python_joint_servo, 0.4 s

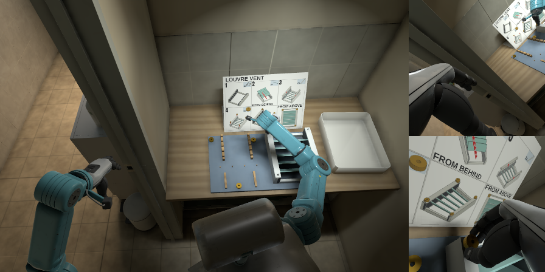R joints 58 55 -32 88 26 -103 77, 558 -520 94, 0 -1 -100, 33 -94 0, 19, tips 13 30 124, 21 66 125, 4 63 124. L joints 141 44 -65 85 108 -106 20, 434 218 508, 0 0 -100, -82 57 0, 96, tips 15 12 123, 21 -106 124, 4 -106 125. Torso joints 225. Base. Camera 1 135 1216, 51 -26 -82, -51 -86 -4
right.servo_j([1.021, 0.957, -0.553, 1.535, 0.460, -1.798, 1.336])
right.gripper.move(0.019)
right.move_thumb(0.013, 0.030, 0.124)
right.move_index(0.021, 0.066, 0.125)
right.move_middle(0.004, 0.063, 0.124)
left.servo_j([2.453, 0.767, -1.130, 1.478, 1.892, -1.850, 0.346])
left.gripper.move(0.096)
left.move_thumb(0.015, 0.012, 0.123)
left.move_index(0.021, -0.106, 0.124)
left.move_middle(0.004, -0.106, 0.125)
torso.move(0.225)
base.move(0.000, 0.000, 0.000)

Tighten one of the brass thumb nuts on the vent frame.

right.servo_j([0.833, 1.214, -0.463, 1.582, 0.957, -1.212, 0.557])
right.gripper.move(0.025)
right.move_thumb(0.012, 0.028, 0.123)
right.move_index(0.021, 0.068, 0.125)
right.move_middle(0.004, 0.065, 0.124)
left.servo_j([2.450, 0.769, -1.131, 1.481, 1.891, -1.847, 0.346])
torso.move(0.226)
